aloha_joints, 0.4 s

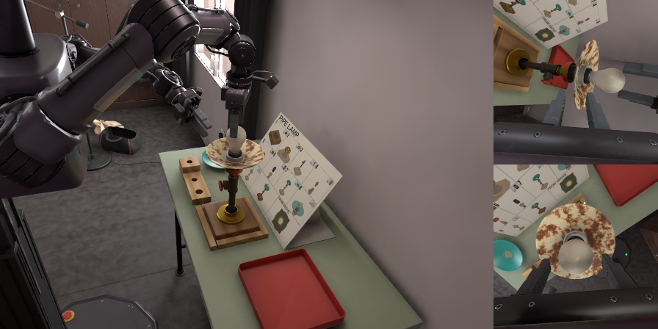R joints 129 -4 -124 73 -67 48 15, 529 28 376, 0 -1 -100, -50 -86 1, 76. L joints 7 77 -18 126 -31 13 -27, 468 140 312, 42 -80 -42, 18 -38 91, 30. Torso joints 778. Base. Camera 225 -786 846, 32 76 -57, 94 -34 7
[0.126, 1.342, -0.308, 2.193, -0.537, 0.234, -0.470, 0.27, 2.254, -0.078, -2.168, 1.268, -1.167, 0.830, 0.263, 0.69, 0.778, 0.000, 0.000, 0.000]

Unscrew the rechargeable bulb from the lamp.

[0.196, 1.238, -0.372, 2.173, -0.600, 0.155, -0.489, 0.27, 2.254, -0.078, -2.166, 1.270, -1.168, 0.828, 0.264, 0.69, 0.779, 0.000, 0.000, 0.000]
